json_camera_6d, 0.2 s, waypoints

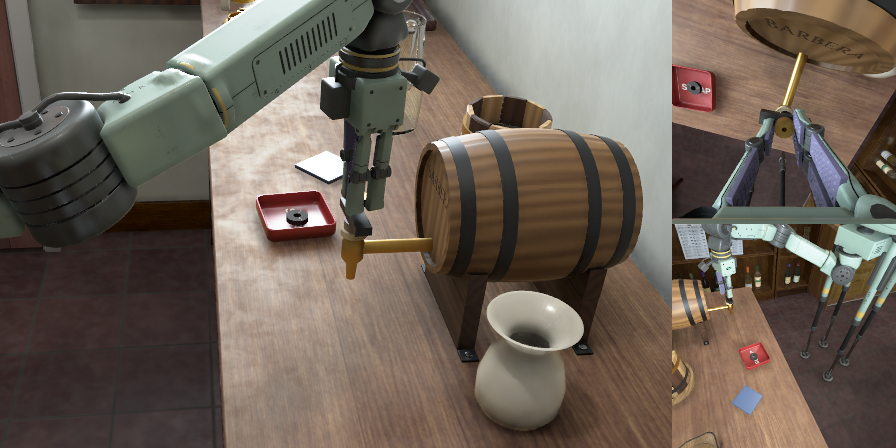R 25 -39 939, -6 85 52, 43 49 -75, 23. Camera 637, 6 -85 -52
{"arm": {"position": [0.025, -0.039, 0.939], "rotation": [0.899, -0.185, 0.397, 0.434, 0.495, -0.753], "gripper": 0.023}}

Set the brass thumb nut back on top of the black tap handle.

{"arm": {"position": [0.025, -0.035, 0.942], "rotation": [0.900, -0.185, 0.395, 0.433, 0.495, -0.753], "gripper": 0.020}}
